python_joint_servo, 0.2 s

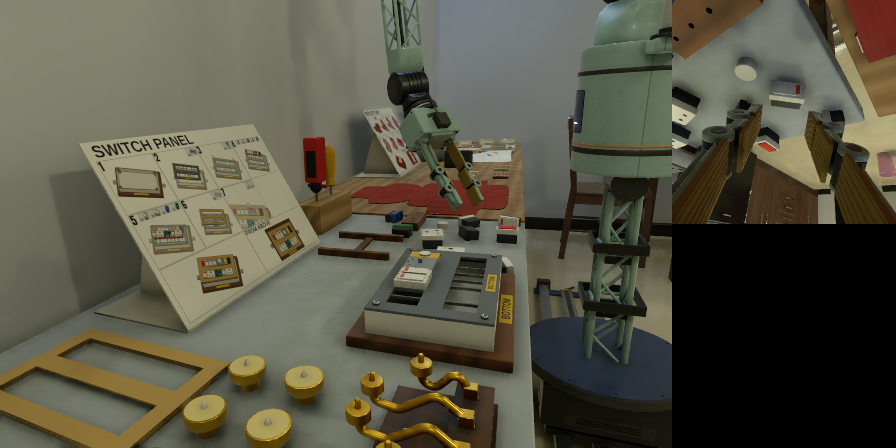R joints -28 67 118 74 38 -9, 405 430 73, -50 41 -77, -64 -77 0, 54. Torso joints 345. Base. Camera 284 1505 304, 38 -89 -26, -92 -38 -5
arm.servo_j([-0.494, 1.171, 2.067, 1.298, 0.668, -0.150])
arm.gripper.move(0.054)
torso.move(0.345)
base.move(0.000, 0.000, 0.000)

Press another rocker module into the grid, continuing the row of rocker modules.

arm.servo_j([-0.498, 1.178, 2.060, 1.295, 0.658, -0.147])
